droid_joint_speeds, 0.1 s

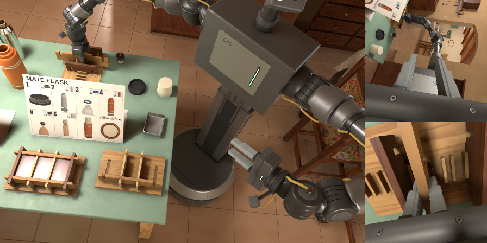R joints 66 77 -119 64 -39 15 -42, 309 -730 72, 0 0 -100, -78 -63 0, 12. L joints -43 116 42 119 8 48 -2, 431 193 598, -9 -97 -24, -15 -23 96, 32. Torso joints 896. Camera 836 235 1286, -45 -24 -86, -67 73 14

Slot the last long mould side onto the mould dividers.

[0.64, 0.43, 0.31, 0.60, -0.83, -0.42, -0.14, 1.00, -0.02, 0.02, 0.01, -0.01, 0.01, -0.01, 0.01, 0.71, 0.000]
